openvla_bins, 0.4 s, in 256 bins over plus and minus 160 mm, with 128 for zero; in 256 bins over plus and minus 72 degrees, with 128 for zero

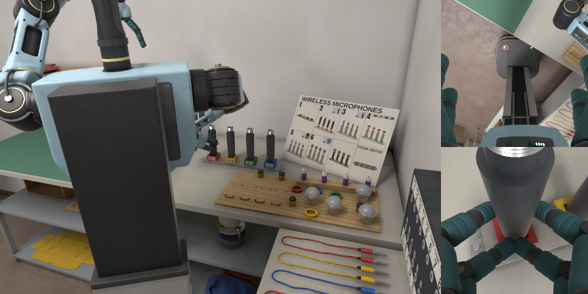R -45 -5 1459, 53 29 80, 78 21 -59, 28, tips 19 -22 130, 19 23 131, -19 5 126, -19 -5 126. L -335 -355 1109, 6 91 40, 99 -11 11, 112, tips 19 66 131, 19 -66 131, -19 -66 131, -19 66 131. Base. Camera 1441, -6 -91 -40

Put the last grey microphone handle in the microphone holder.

127 129 128 128 128 128 56 128 109 135 126 158 144 128 143 137 128 112 137 128 128 128 128 128 128 255 128 128 128 128 128 128 128 128 128 128 128 128 128 128 128
